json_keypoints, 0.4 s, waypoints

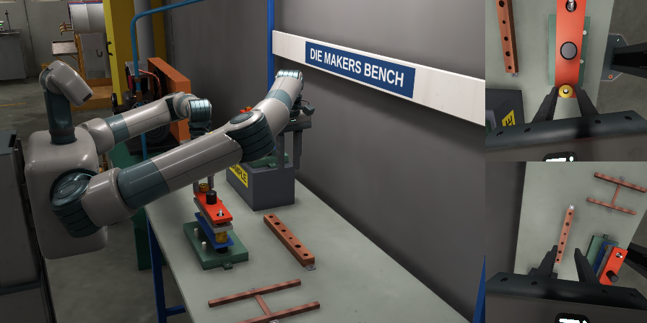R 683 -87 278, 0 -1 -100, -99 -12 0, 43. L 460 97 176, 0 0 -100, -98 -20 0, 43. Base. Camera 90 -1334 832, 31 88 -36, 94 -34 -2
{"right": {"points": [682.9, -86.6, 398.1, 714.3, -83.6, 278.1, 651.7, -91.0, 278.1]}, "left": {"points": [459.9, 97.1, 295.9, 429.2, 90.6, 175.8, 491.2, 103.5, 175.9]}, "base": [0.0, 0.0, 0.000]}

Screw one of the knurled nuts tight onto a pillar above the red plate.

{"right": {"points": [683.0, -86.6, 398.0, 714.3, -83.6, 278.0, 651.8, -91.0, 278.0]}, "left": {"points": [460.3, 96.5, 297.7, 443.8, 69.6, 177.7, 476.8, 123.7, 177.7]}, "base": [0.0, 0.1, 0.000]}
